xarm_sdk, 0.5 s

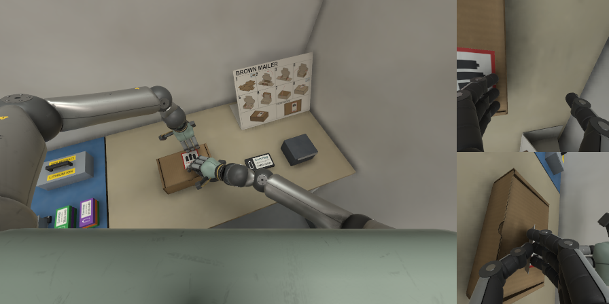R 447 140 120, 38 75 -54, 45 36 82, 0, tips 0 -7 144, 23 0 146, 0 4 147, -23 1 145. L 602 182 112, 30 -1 -96, 88 39 27, 99, tips 0 59 145, 23 -58 147, 0 -58 147, -23 -58 146. Base. Head 0 60. Camera 122 0 813, 50 0 -87, 0 -100 0
right.set_servo_cartesian([446.9, 140.0, 120.1, 123.5, -11.6, 145.4])
right.set_gripper_position(0)
right.move_thumb(0.0, -7.3, 144.1)
right.move_index(23.0, 0.5, 145.7)
right.move_middle(0.0, 3.8, 146.8)
right.move_ring(-23.0, 1.2, 145.0)
left.set_servo_cartesian([602.1, 181.7, 112.1, 164.1, 6.8, 111.7])
left.set_gripper_position(669)
left.move_thumb(0.0, 59.1, 145.3)
left.move_index(23.0, -57.7, 146.7)
left.move_middle(0.0, -57.9, 146.8)
left.move_ring(-23.0, -57.6, 146.5)
base.move(0.0, 0.0, 0.0)
head.move(0.1, 59.9)

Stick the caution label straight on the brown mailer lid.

right.set_servo_cartesian([446.8, 137.6, 120.5, 123.5, -11.6, 145.4])
right.move_thumb(0.0, -4.8, 142.9)
right.move_index(23.0, 1.2, 145.8)
right.move_middle(0.0, -0.9, 145.2)
right.move_ring(-23.0, 1.3, 145.0)
left.set_servo_cartesian([602.1, 182.2, 110.8, 163.8, 7.0, 111.6])
left.set_gripper_position(673)
left.move_thumb(0.0, 59.3, 145.2)
left.move_index(23.0, -57.8, 146.7)
left.move_middle(0.0, -57.7, 146.3)
left.move_ring(-23.0, -58.5, 147.0)
base.move(0.0, -0.1, 0.0)
